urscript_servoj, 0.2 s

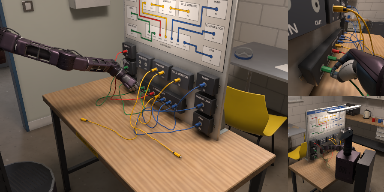R joints 58 54 -72 48 26 -56 140, 571 -585 903, 59 -19 -78, -30 -95 0, 0, tips 11 31 104, 13 47 106, 5 36 57, -8 33 51, -18 33 46. Torso joints 713. Base. Camera -533 -1479 1568, 71 55 -45, 61 -79 0
servoj([1.0085, 0.9406, -1.2594, 0.8428, 0.4566, -0.9756, 2.4519])
rq_move(255)
set_thumb([0.011, 0.031, 0.104])
set_index([0.013, 0.047, 0.106])
set_middle([0.005, 0.036, 0.057])
set_ring([-0.008, 0.033, 0.051])
set_little([-0.018, 0.033, 0.046])
set_torso([0.713])
set_base([0.000, 0.000, 0.0000])

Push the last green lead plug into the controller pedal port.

servoj([0.9985, 0.9624, -1.2565, 0.8806, 0.4538, -0.9813, 2.4632])
rq_move(206)
set_thumb([0.013, 0.019, 0.104])
set_index([0.012, 0.060, 0.105])
set_middle([0.005, 0.037, 0.060])
set_ring([-0.008, 0.032, 0.054])
set_little([-0.018, 0.033, 0.050])
set_base([0.000, 0.000, 0.0006])
